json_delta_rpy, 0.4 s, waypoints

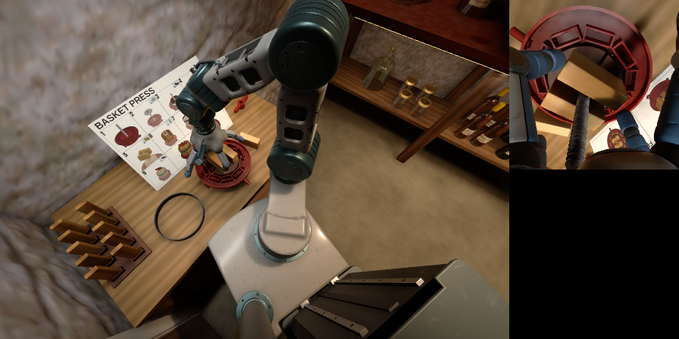R 390 46 122, 1 -2 -100, 99 14 1, 90, tips 0 -54 157, 110 0 149, 0 55 157, -110 0 149. Base. Camera -5 130 738, 40 -25 -88, -52 -85 0

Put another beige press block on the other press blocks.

{"arm": {"position": {"x": 11.9, "y": -14.2, "z": 8.7}, "rotation": {"roll": -0.6, "pitch": 1.9, "yaw": 1.0}, "grip": 0.64, "thumb": {"thumb_x": 0.0, "thumb_y": -6.8, "thumb_z": 0.0}, "index": {"index_x": 13.8, "index_y": 0.0, "index_z": -10.8}, "middle": {"middle_x": 0.0, "middle_y": 6.0, "middle_z": 0.0}, "ring": {"ring_x": -13.9, "ring_y": 0.0, "ring_z": -10.6}}}
